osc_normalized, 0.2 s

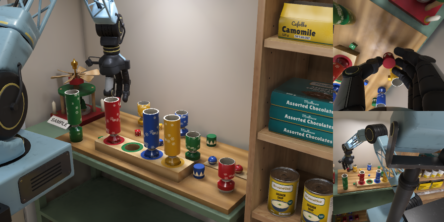R 785 245 138, 4 1 -100, 95 29 4, 29, tips 0 -26 175, 30 22 177, 0 27 178, -30 21 177. Camera -440 -733 717, 79 48 -38, 52 -85 -1

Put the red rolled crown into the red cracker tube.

[-0.134, -0.086, 0.246, 0.002, -0.008, -0.292, 0.81, 0.000, 0.000, 0.000, 0.000, 0.000, 0.000, 0.000, 0.000, 0.000, 0.000, 0.000, 0.000]
